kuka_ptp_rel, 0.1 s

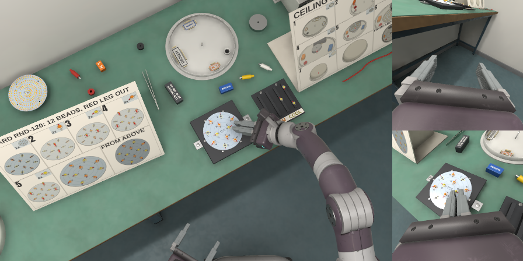R joints -13 54 -4 84 80 42 62, 607 88 839, 30 74 -60, 93 -37 1, 7. L joints 71 45 49 122 -91 -70 143, 289 205 738, 82 -51 -26, -53 -85 2, 94. Torso joints 548. Base. Camera 238 216 2218, 25 0 -97, -2 -100 0

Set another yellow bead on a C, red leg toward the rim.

R: PTP_REL {A1 0.00, A2 0.04, A3 0.11, A4 0.04, A5 0.21, A6 -0.03, A7 -0.28}
R: GRIP(7.5)
